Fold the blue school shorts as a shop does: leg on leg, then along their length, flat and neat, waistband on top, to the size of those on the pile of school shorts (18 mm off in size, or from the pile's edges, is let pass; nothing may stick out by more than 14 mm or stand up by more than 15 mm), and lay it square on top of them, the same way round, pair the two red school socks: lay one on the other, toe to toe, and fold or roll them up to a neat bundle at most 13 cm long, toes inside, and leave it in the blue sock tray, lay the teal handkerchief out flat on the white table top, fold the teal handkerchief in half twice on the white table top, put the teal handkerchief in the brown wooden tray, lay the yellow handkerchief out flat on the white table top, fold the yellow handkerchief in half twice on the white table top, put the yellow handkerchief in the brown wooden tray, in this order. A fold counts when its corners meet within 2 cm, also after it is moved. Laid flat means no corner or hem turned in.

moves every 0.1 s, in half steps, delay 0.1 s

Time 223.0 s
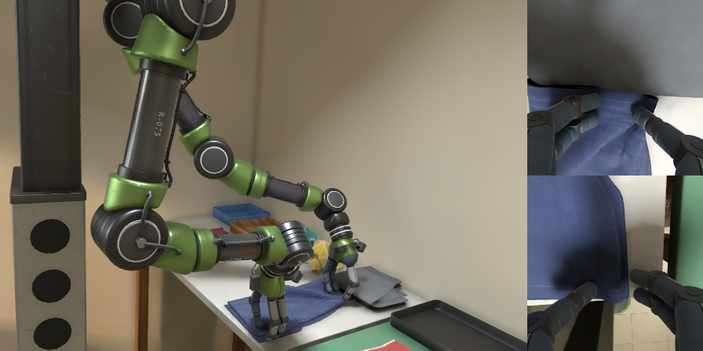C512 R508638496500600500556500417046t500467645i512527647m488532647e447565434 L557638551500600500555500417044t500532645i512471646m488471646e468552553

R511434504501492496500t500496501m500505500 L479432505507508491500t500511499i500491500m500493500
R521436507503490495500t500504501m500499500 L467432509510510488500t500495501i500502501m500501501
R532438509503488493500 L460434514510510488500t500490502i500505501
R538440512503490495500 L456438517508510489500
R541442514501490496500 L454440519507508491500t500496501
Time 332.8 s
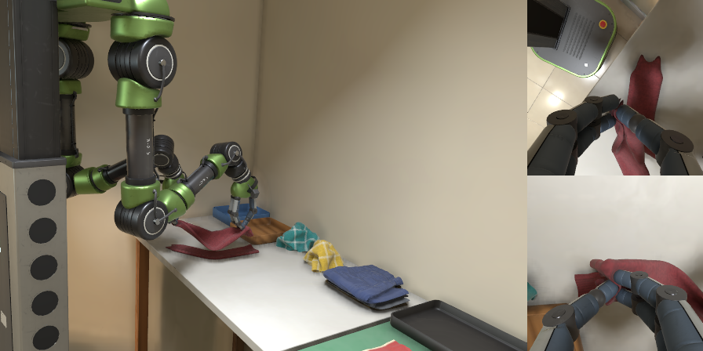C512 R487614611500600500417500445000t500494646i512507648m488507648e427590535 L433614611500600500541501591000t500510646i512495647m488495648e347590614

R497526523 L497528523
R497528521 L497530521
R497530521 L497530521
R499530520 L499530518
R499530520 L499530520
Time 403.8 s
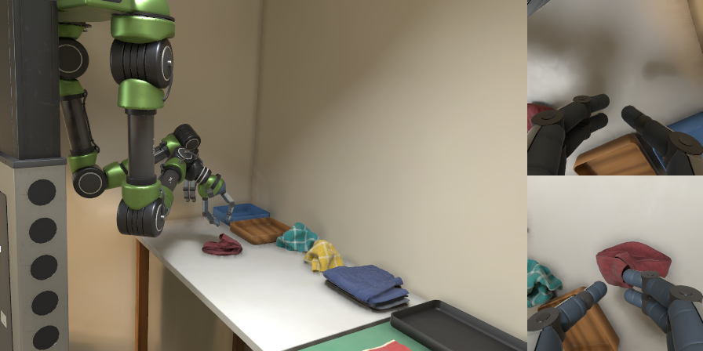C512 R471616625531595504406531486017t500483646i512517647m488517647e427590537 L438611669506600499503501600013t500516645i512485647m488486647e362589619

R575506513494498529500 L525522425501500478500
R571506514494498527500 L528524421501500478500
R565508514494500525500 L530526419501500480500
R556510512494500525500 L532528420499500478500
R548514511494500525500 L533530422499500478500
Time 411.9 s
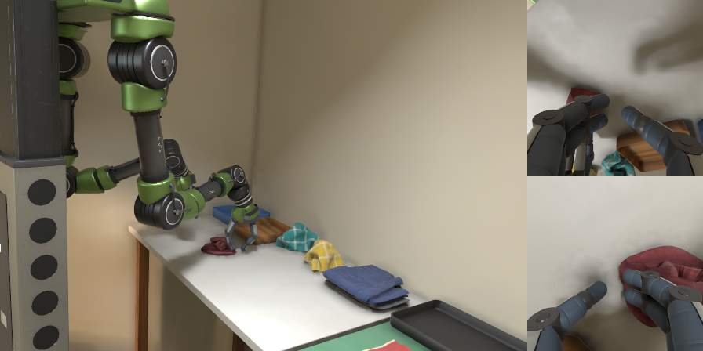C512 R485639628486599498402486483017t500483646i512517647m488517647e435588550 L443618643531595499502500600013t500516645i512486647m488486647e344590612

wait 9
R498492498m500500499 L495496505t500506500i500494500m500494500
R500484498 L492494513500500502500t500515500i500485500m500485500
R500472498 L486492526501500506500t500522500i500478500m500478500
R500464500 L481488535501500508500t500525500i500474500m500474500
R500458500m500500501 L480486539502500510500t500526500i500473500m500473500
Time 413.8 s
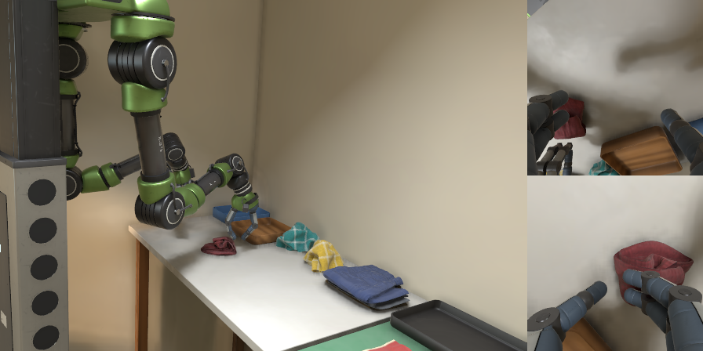C512 R484629628489599498402489484017t500483646i512517647m488516647e435588551 L438615654522598499502501600100t500559646i512442647m488442647e348590613

R470474501498504488500 L485488545502500516500
R466480501500506490500 L485488545501500518500
R459486498503506491500 L487488545501500520500
R455490499505506493500 L488490542501500522500
R459494496503504493500 L493494533501500518500
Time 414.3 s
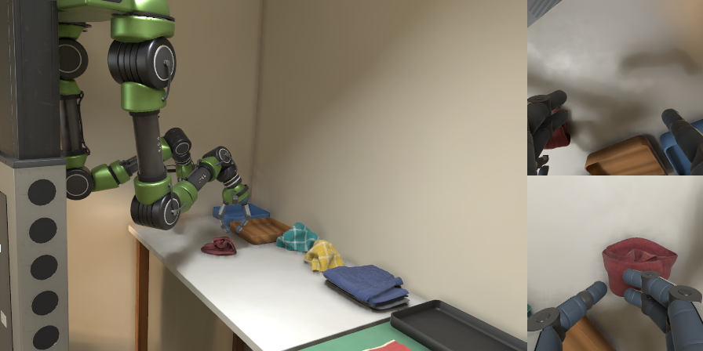C512 R478624628497600498401497488017t500483646i512517647m488516647e432589549 L434613664510600499503500600102t500560646i512441647m488441646e355590616

R467498497 L495496523500500514500
R480498499502502498500
L497498505
L498498500
hold
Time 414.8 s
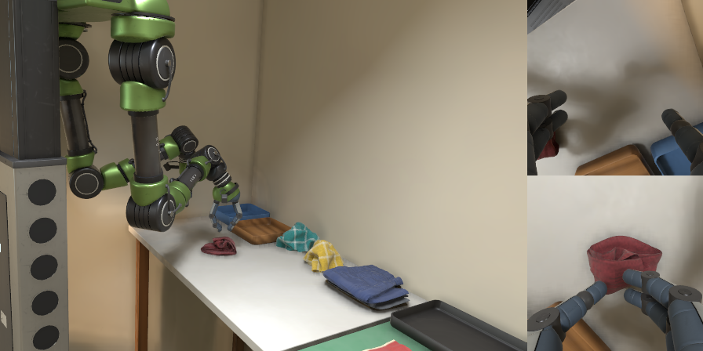C512 R472623628500600500400500490017t500483646i512517647m488516647e430589546 L433612669500600499503501600102t500560646i512441647m488441646e360589618

hold
R496504499
R494512499
R492522499
R492528499
R492532499
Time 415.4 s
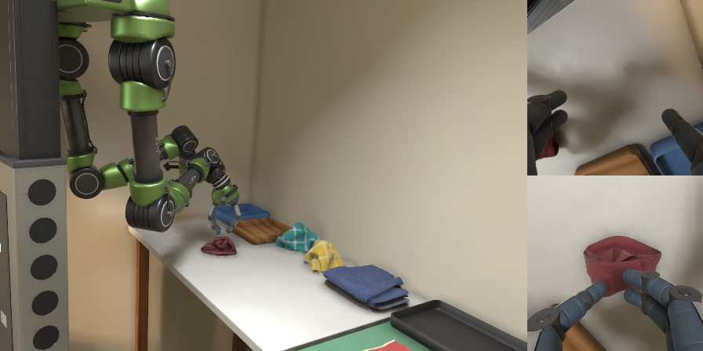C512 R471626628500600500400500490017t500483646i512517647m488516647e430589546 L433612670500600500503500600102t500560646i512441647m488441646e360589618

R493534497
R496534499
R498534498
R500534498
R500534498
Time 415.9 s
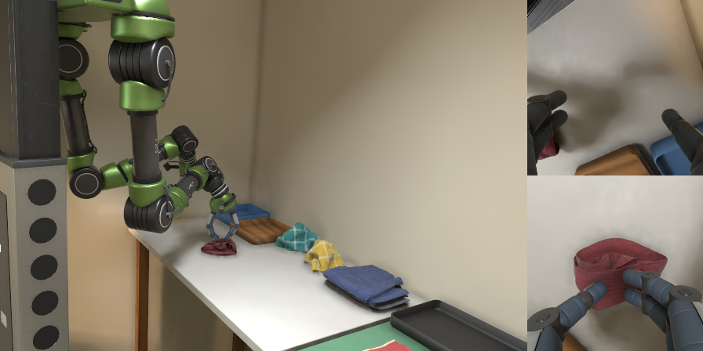C512 R470633628500600500400500490017t500483646i512517647m488516647e429589544 L433612670500600500503500600102t500560646i512441647m488441646e360589618

R500530498
R500522498
R500514498
Rt500499500
hold
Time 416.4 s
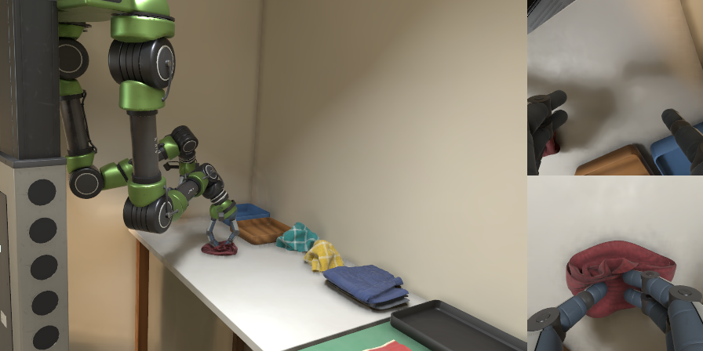C512 R470638628500600500400500490016t500483645i512517647m488516647e429589544 L433612669500600500503500600102t500560646i512441647m488441646e360589618

hold
R498494498
R498482498m500501499
R498466498
R500454498
R500446500
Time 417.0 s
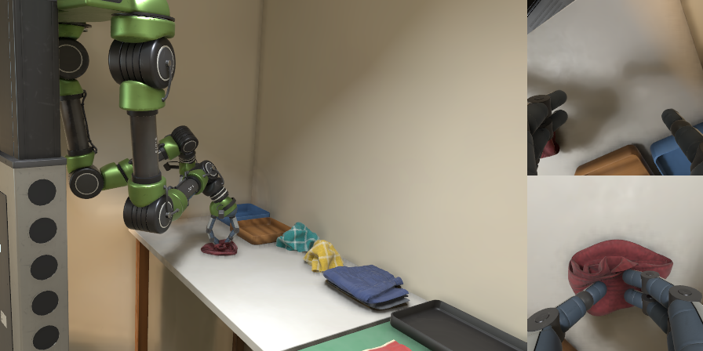C512 R470635628500600500400500490017t500482645i512517647m488517646e429589544 L433612670500600500503500600102t500560646i512441647m488441646e360589618

R500446500m500500501
R498452500
R498464498
R498478498
hold
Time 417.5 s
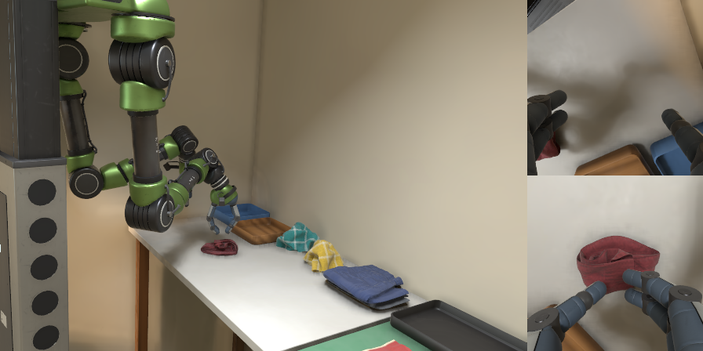C512 R470625628500600500400500490018t500482645i512517647m488517647e430589546 L433612670500600500503500600102t500560646i512441647m488441646e360589618

hold
hold
R508494487
R520488471 L500500498
R535480452 L501500496
R547472438 L505498491
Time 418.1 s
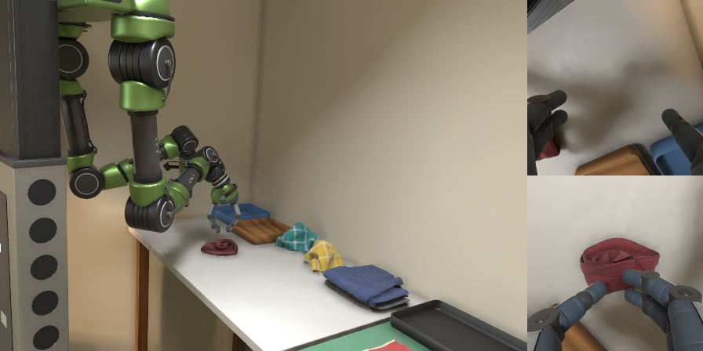C512 R472624627500600500400500490018t500482645i512517647m488517647e430589545 L433612670500600500503500600102t500560646i512441647m488441646e360589618

R555468433500502500500 L508498489
R561466432 L510498486
R563466434 L512500484
R565466436500502498500 L515500480
R566464439 L524500470
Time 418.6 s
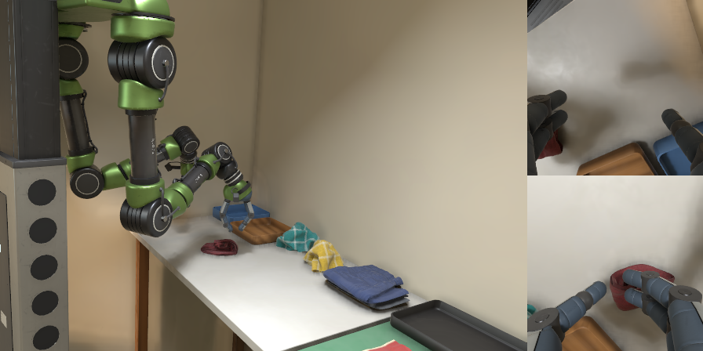C512 R483617613500600500400500491018t500482645i512517647m488517647e429590539 L435612667500600500503500600102t500560646i512441647m488441646e361589618

R568464443501502496500 L530502461
R571464449503502493500 L543506447
R574466452503502493500 L551508438
R571466461503502493500 L558510428
R570468465 L560512426
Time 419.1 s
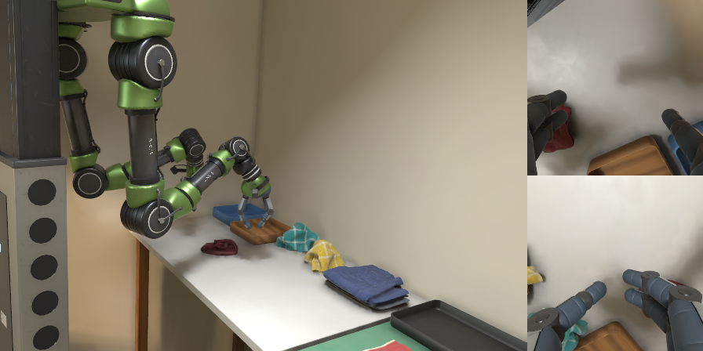C512 R498610601502600502400502493018t500482645i512517647m488517647e430590538 L443613659500600500503500600102t500560646i512441647m488441646e365589618

R567470472503502493500 L560514426500500500500
R565472476503502493500 L560514426
R566474480505500493500 L560514426
R566474482503500493500 L560516426
R567474488505500491500 L558518427
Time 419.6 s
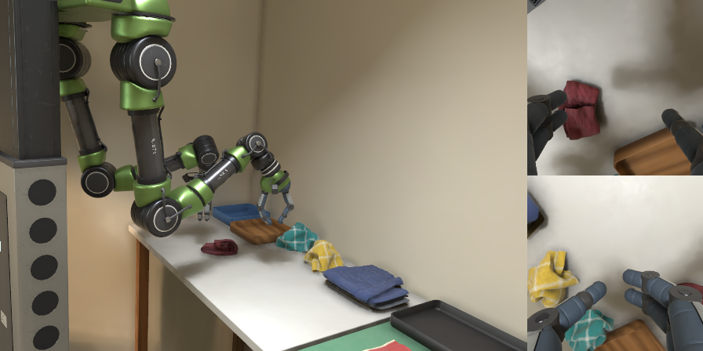C512 R513604595506600504400506494018t500482645i512517647m488517647e435589542 L456616643500600500503500600102t500560646i512441647m488441646e374587616

R564476492505500491500 L558518430
R552482498 L550518440
R538488500503500493500 L537514454
R521492503 L520508473
hold
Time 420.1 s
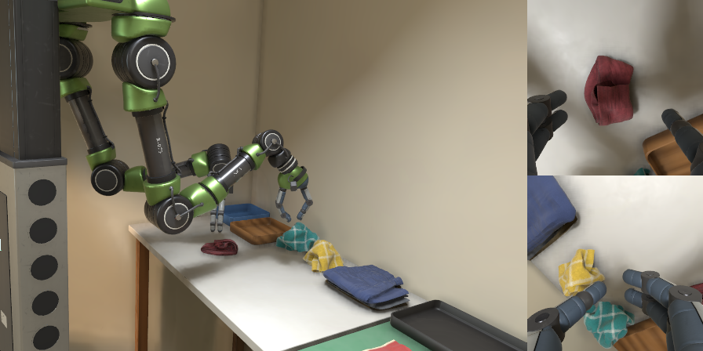C512 R527600594510599507401511494018t500482645i512517647m488517647e442588545 L468620629500600500503500600102t500560646i512441647m488441646e383584612

hold
hold
hold
hold
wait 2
R496498501
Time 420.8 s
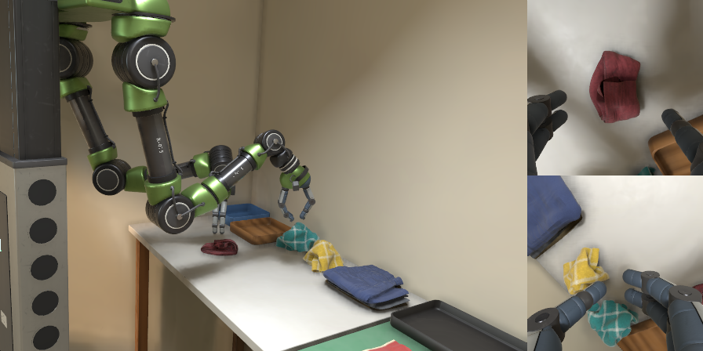C512 R528600594512599508401512494018t500482645i512517647m488517647e442588545 L469621628500600500503500600102t500560646i512441647m488441646e384583612

L496498501
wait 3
L502506500500498500500
L508514501500496500500
L516524500500492500500
L522532499500490500500
L520538499500488500500
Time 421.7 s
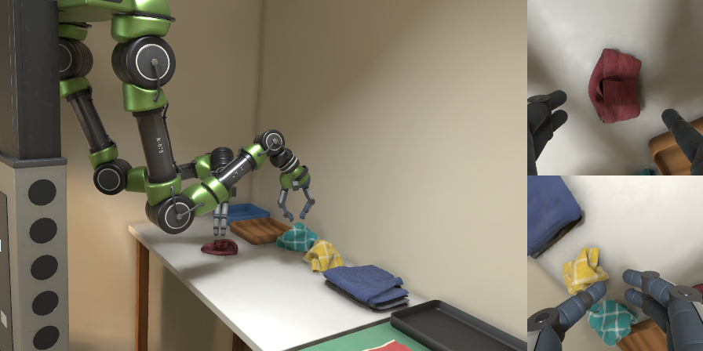C512 R528600594512599508401512494018t500482645i512517647m488517647e442588545 L470623628500600500501500600102t500560646i512441647m488441646e385583612

L516542500500490498500
L508546501500492498500
L504548501
L500548500
L500546500
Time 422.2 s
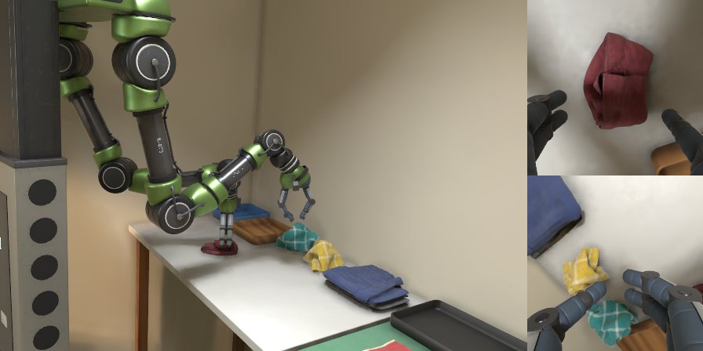C512 R528600594512599508401512494018t500482645i512517647m488517647e442588545 L474632628500600500494500600102t500560646i512441647m488441646e389581612

L498538500
L498530500
L498516500
hold
L498500500
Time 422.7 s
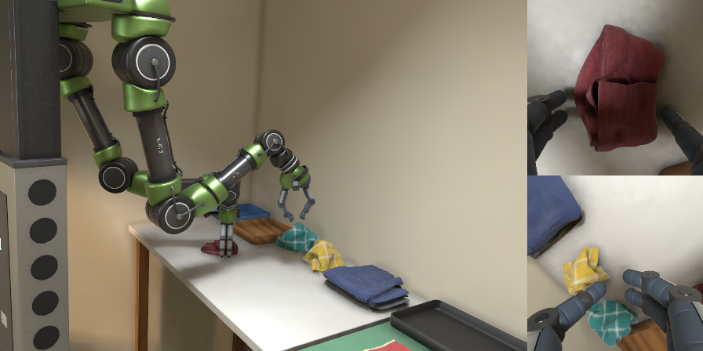C512 R528600594512599508401512494018t500482645i512517647m488517647e442588545 L474640628500600500494500600102t500560646i512441647m488441646e389581612

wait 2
Lt500493500i500508500m500509500
Lt500489500i500512500m500513500
Lt500489500i500512500m500513500
Lt500489500i500512500m500513500
Lt500489500i500512500m500513500
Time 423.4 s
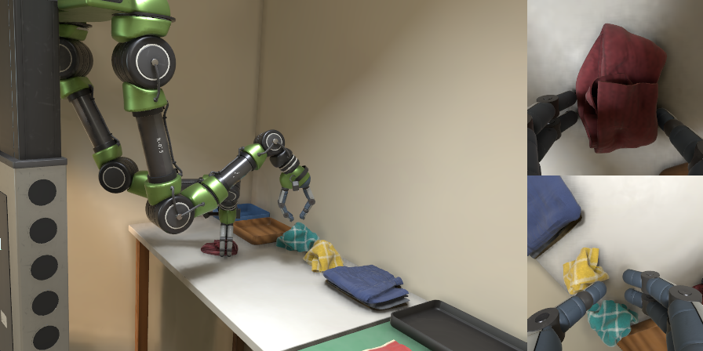C512 R528600594512599508401512494018t500482645i512517647m488517647e442588545 L474641628500600500494500600079t500549646i512453647m488454646e389581612

Lt500489500i500512500m500512500
Lt500489500i500510500m500505500
Lt500495500i500505500m500505500
Lt500499499i500501500m500501500
Lt500496499i500504500m500505500
Lt500492498i500506499m500506499
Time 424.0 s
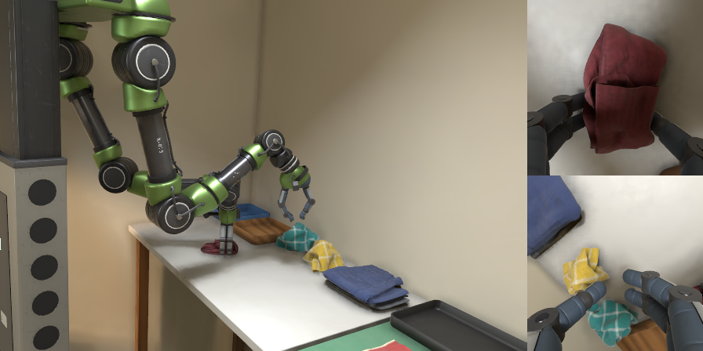C512 R528600594512599508401512494018t500482645i512517647m488517647e442588545 L474641628500600500494500600052t500535646i512466647m488467646e389581612

Lt500491499i500507499m500507499
Lt500493499i500506499m500506499
Lm500504500
Lt500499500i500503500
Lt500500501
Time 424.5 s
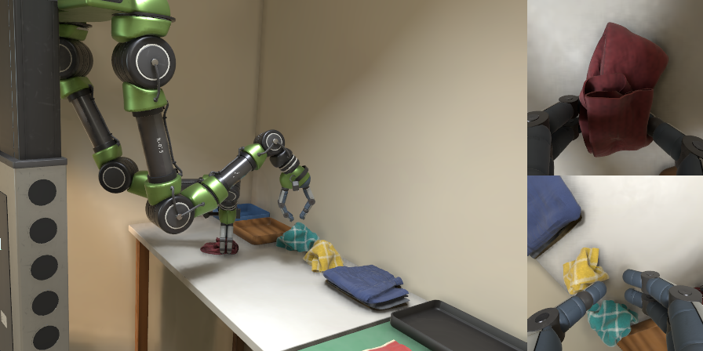C512 R528600594512599508401512494018t500482645i512517647m488517647e442588545 L474641628500600500494500600035t500526644i512474646m488474646e389581612

Lt500501501
hold
hold
hold
Li500499500
Lm500500501
hold
Lt500501500
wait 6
L498494500
L498490500
L498482500
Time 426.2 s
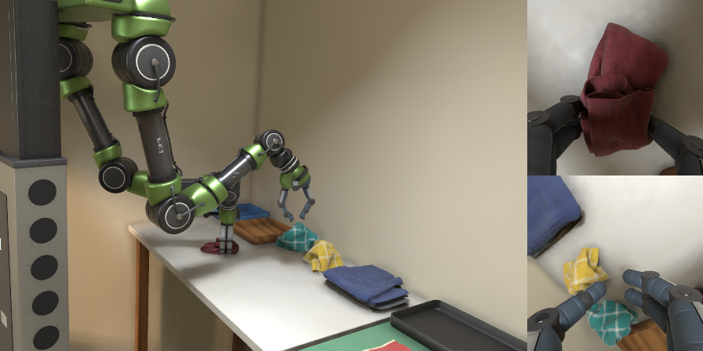C512 R528600594512599508401512494018t500482645i512517647m488517647e442588545 L474640628500600500494500600036t500528645i512474646m488475647e389581612

L498478500
L498474500
L498474500
L498474500
L498474498
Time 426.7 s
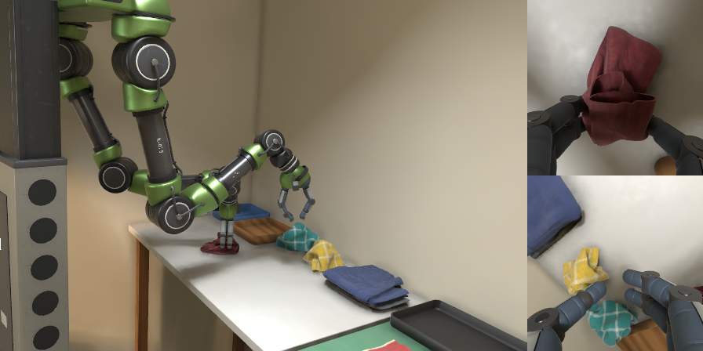C512 R528600594512599508401512494018t500482645i512517647m488517647e442588545 L474636628500600500494500600036t500528645i512474646m488475647e389581612

L498478498
L496482499
hold
L498494500
hold
